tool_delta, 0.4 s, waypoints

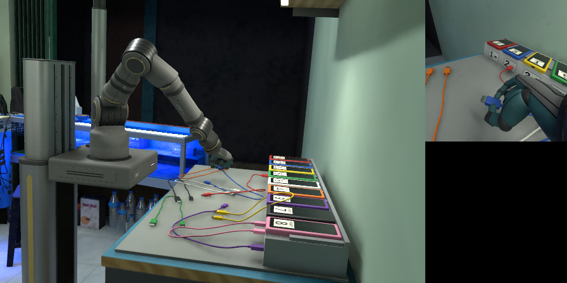R 47 343 1407, -15 87 48, 98 8 17, 5, tips 15 27 90, 15 51 92, 5 37 54. Base. Camera 1250, 1 17 99, 100 -6 0

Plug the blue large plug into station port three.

R495526469465504556495t500505498i501493496m500500499 B500500500
